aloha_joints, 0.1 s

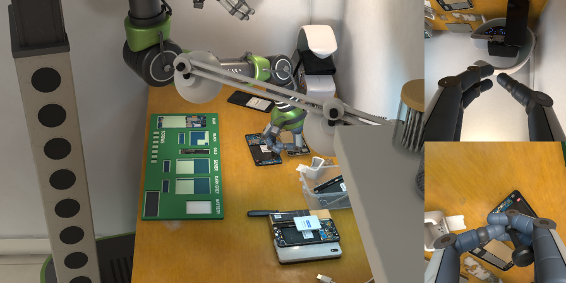R joints -17 -2 77 -29 -61 -109, 431 -143 46, -13 13 -98, -72 67 18, 0, tips 0 4 125, 12 -1 128, -12 4 128. L joints -18 -31 128 -46 -57 -61, 438 165 303, 71 -29 -64, 35 94 -4, 4, tips 0 11 146, 12 -10 147, -12 -10 147. Torso joints 792. Base. Camera -116 -1398 1054, 23 78 -58, 96 -28 0
[-0.318, -0.544, 2.238, -0.799, -0.990, -1.056, 0.03, 0.000, 0.011, 0.146, 0.012, -0.010, 0.147, -0.012, -0.010, 0.147, -0.289, -0.041, 1.338, -0.507, -1.068, -1.904, 0.00, 0.000, 0.004, 0.125, 0.012, -0.001, 0.128, -0.012, 0.004, 0.128, 0.792, 0.000, 0.000, 0.000]

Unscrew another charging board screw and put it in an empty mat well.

[-0.317, -0.544, 2.238, -0.799, -0.990, -1.057, 0.04, 0.000, 0.012, 0.146, 0.012, -0.011, 0.147, -0.012, -0.010, 0.146, -0.268, -0.060, 1.356, -0.273, -0.823, -2.585, 0.00, 0.000, 0.018, 0.112, 0.012, -0.015, 0.119, -0.012, -0.007, 0.121, 0.792, 0.000, 0.000, 0.000]
